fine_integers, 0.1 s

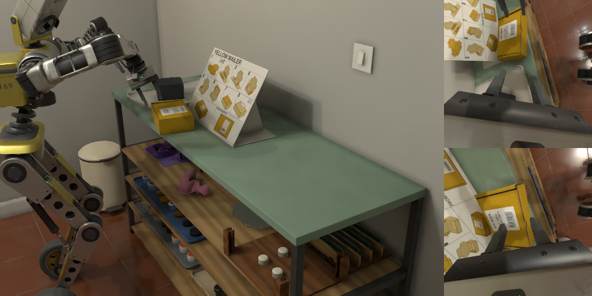R 445 -59 124, 35 2 -94, -94 -5 -35, 50. L 366 170 205, 48 -47 -74, -79 13 -59, 50. Base. Camera 338 -1935 751, 18 89 -41, 98 -21 -3
44547,-5852,12379,-20751,19692,-3449,4959,36559,17017,20470,-16848,22760,-10740,5006,0,0,0

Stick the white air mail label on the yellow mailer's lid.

43308,-9571,15481,-20776,19709,-3444,4957,36532,16978,20490,-16851,22757,-10729,5007,6,-1,0
